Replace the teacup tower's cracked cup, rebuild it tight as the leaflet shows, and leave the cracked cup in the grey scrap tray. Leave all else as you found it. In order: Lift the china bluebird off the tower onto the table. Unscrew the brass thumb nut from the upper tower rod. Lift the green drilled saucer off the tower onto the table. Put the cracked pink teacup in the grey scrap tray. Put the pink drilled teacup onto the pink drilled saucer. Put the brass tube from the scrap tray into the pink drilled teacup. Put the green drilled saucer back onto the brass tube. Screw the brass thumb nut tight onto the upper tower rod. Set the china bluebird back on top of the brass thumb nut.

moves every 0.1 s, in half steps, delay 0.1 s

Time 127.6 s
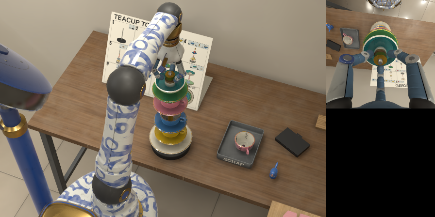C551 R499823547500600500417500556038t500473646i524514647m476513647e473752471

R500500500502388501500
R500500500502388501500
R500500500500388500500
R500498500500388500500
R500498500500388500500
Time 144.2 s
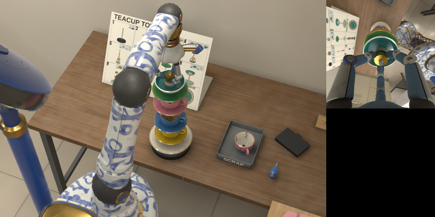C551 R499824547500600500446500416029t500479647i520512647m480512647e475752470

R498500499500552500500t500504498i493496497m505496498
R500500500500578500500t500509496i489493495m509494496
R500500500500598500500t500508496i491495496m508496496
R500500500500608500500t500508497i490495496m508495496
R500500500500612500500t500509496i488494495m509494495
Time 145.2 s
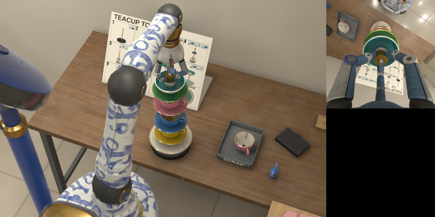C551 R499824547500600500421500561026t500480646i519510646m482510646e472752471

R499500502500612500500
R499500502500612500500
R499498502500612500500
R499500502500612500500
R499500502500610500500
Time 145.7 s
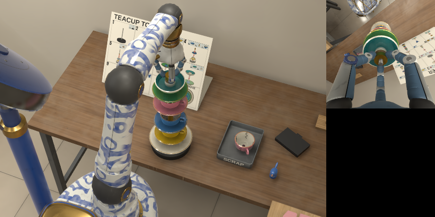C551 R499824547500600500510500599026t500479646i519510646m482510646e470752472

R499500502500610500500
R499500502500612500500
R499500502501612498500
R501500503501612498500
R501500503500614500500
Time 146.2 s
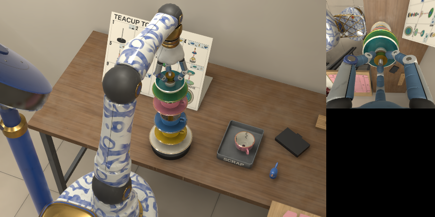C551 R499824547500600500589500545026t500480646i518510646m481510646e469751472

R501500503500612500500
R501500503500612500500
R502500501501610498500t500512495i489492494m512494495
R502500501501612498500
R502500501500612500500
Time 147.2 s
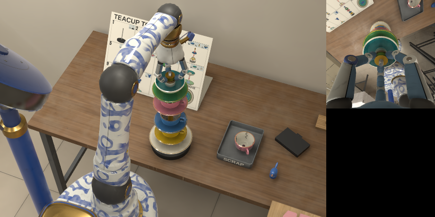C551 R499824547500600500501500400026t500481646i519511646m482511646e467752474

R500500500500526500500
R500500500500504500500t500509496i489493495m509494496
Rt500507497i491494496m507495497
Rt500506498i493496497m505496498
R500500500500496500500t500502499i498498499m502499499
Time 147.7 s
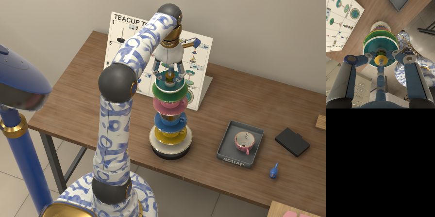C551 R499824547500600500481500402026t500480646i519511646m482511646e467752473

R500500500500490500500t500500499i501500500m500501500
R501500498500472500500t500499500i501500500m499501500
R501500498500450500500t500498500i501501500m499501500
R500500500500422500500t500498500i502501500m498501500
R500498500500402500500t500497500i503502500m497502500
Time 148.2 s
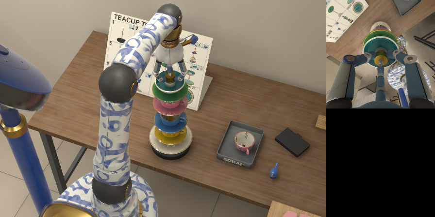C551 R499824547500600500517500401032t500477646i521512646m479512646e467752473

R500498500500392500500t500497500i502501500
R500500500500390500500t500497500
R500500500499390502500t500498500
R502500501499390502500t500498500m499500500
R502500501500390500500
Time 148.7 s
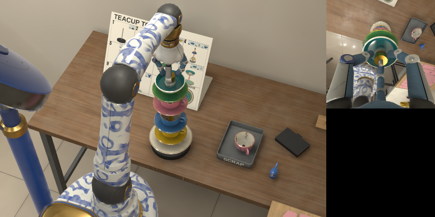C551 R499824547500600500592500460037t500473646i523513647m477514646e468752473

R500500500500390500500i501501500
R498500499500390500500
R500500500499390502500
R501498498499390502500
R500498500502390501500
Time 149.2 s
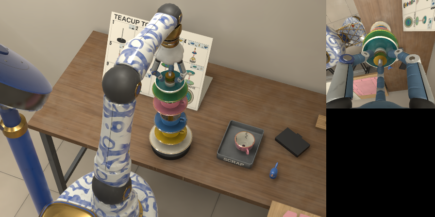C551 R499824547500600500583500556039t500472646i524514647m476514646e470752473

R500500500502390501500
R500500500500390500500
R500500500500390500500
R500500500500390500500
R500500500500390500500
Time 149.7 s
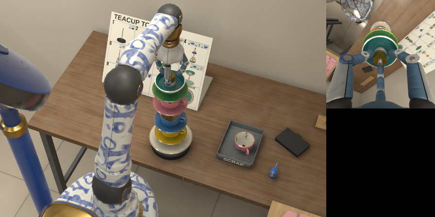C551 R499824547500600500498500600039t500472646i524514647m476514646e471752472

R500500500500390500500
R500498500500390500500
R500498500500390500500
R500500500500390500500e513500496
R500500500500390500500
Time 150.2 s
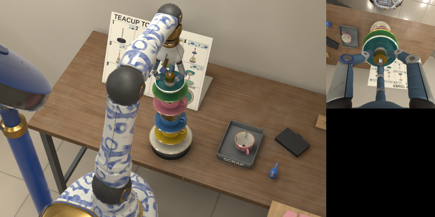C551 R499824547500600500415500552039t500472646i524514647m476514646e473752471

R501500498500390500500
R500500500500390500500
R500500500500390500500
R500500500500398500500
R500500500500436500500
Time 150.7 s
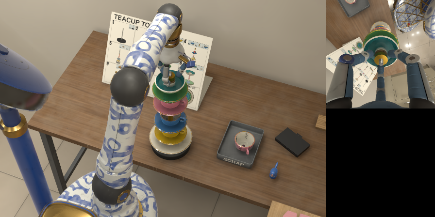C551 R499824547500600500409500458039t500472646i524514647m476514646e475752471

R500500500500476500500
hold
hold
R500498500500502500500t500502500i498499500m502499500
R500498500500504500500t500505500i496497500m504498500
R500500500500508500500
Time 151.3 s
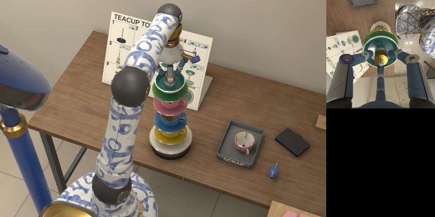C551 R499824547500600500414500449037t500474646i523514647m477513646e475752471

R500500500500516500500t500505500i496498500m504498500
R500500500500532500500t500505500i495498500m504497500
R500500500500550500500i499500500m504497500
R500500500500572500500t500502499i496498498m502498499
R500500500500588500500t500506497i491495495m507496496
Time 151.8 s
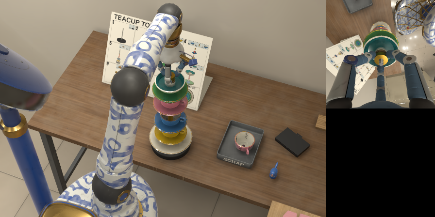C551 R499824547500600500403500476028t500479647i521511647m482511647e474752471

R500500500500596500500t500509495i486493493m511493493
R500500500500596500500t500511495i485493493m512493493
R498498499500596500500m511493494
R498498499500596500500m511493495
R500498500500596500500
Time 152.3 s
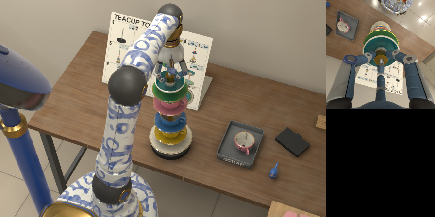C551 R499825547500600500419500558026t500479646i519510646m483510646e472752471

R499498502500596500500
R499498502500598500500
R499498502500598500500
R497498501500596500500
R499498502500594500500
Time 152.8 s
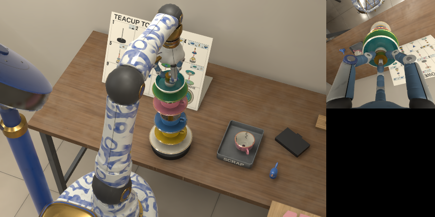C551 R499825547500600500493500600026t500479646i519510646m482510646e471752472

R499498502500580500500
R499498502500566500500
R499498502500558500500
R499498502500556500500
R499498502500556500500
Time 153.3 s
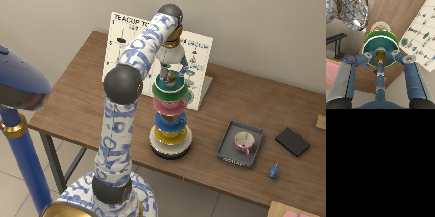C551 R499825547500600500556500583026t500479646i519510646m482510646e470752472

R499498502500556500500i488493494
R499498502501554498500
R499498502501556498500
R499498502500556500500
R501498503500556500500
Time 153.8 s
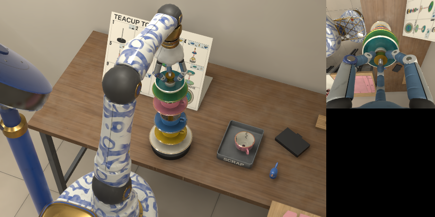C551 R499825547500600500589500546026t500479646i519510646m482510646e469751472

R501498503500556500500
R499498502500556500500i487495494
R501498503500556500500
R501498503501554498500
R501498503501542498500
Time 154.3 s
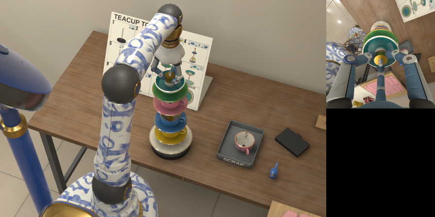C551 R499825547500600499600500497026t500479646i519509646m483511646e468751473

R501498503502528501500m511491494
R500500500500498500500
Ri486496495m510489494
hold
hold
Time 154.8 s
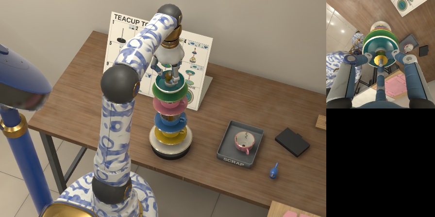C551 R499825547500600500599500486026t500480646i519510646m482511646e468751473

hold
R500500500500508500500
R500500500500516500500
R500500500500520500500
R502500501500522500500
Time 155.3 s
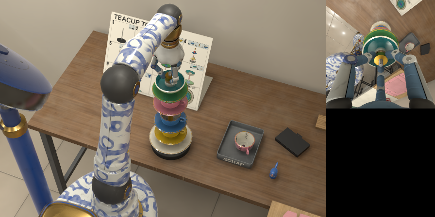C551 R499825547500600500597500478026t500479646i520509646m483511646e468751473

Ri485497494
R500500500500506500500
hold
hold
R502500501500500500500t500505498i492499497m505494497
Rt500499500i499500500m501500500
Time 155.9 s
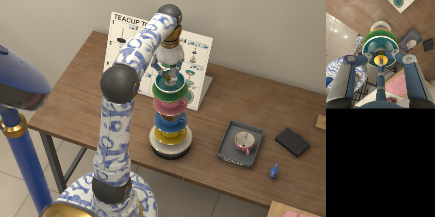C551 R499825547500600500596500472026t500479646i520509646m483512646e468751473

Ri501500500m499500500
R500498500500502500500t500499500i501501500m499501500
R500490500t500499500i502502500m498501500
R500476500t500498500i502502500m498501500
R500454500t500491500i507505500m492504500
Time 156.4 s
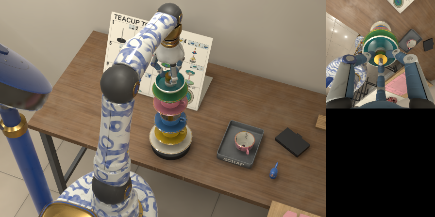C551 R499822547500600500596500471032t500476647i522511647m480513647e468751473

R503438499t500487500i510507500m488506500
R516438490500498500500
R534450482500494500500i505504500
R559474469500490500500m497501500
R577498459500488500500
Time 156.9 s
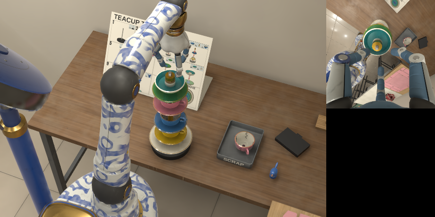C551 R506809543500600500597500475057t500463647i532518647m469519647e469751471

R587520453498488499500i500501500
R588532451498486499500
R587546453500486500500
R585556456500486500500
R580564462500486500500
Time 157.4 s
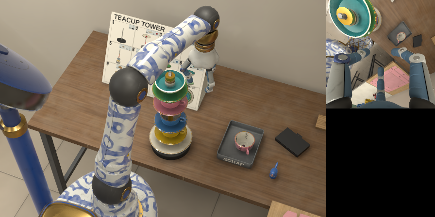C551 R529819531500600500599500487057t500463647i532518647m468519647e475752471

R576570467498484499500
R573574468499486497500
R569576470501486498500
R568580472501482498500
R566584476500478500500
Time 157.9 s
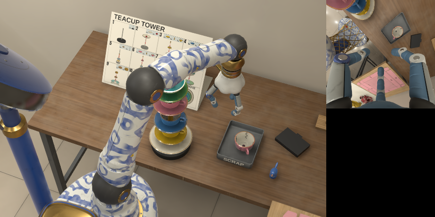C551 R548839523500600500600500502058t500463647i532518647m468519647e486757475

R564584477500474500500
R563584478501468498500
R563586478501466498500
R562588480501464498500
R559588481501464498500
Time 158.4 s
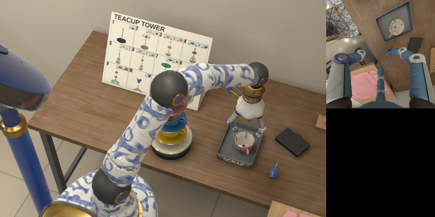C551 R565862517500600499595501530058t500463647i532518647m468519647e502767480

R559586481501466498500
R558588483501466498500
R558590483501466498500
R558590483501464498500
R556586484501466498500
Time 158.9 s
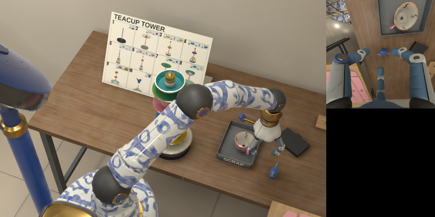C551 R581885513500600500581500558058t500463647i532518647m468519647e518783481

R548576486501474498500
R539562491501482498500
R528544494501490498500
R520530497
R511516497500498500500
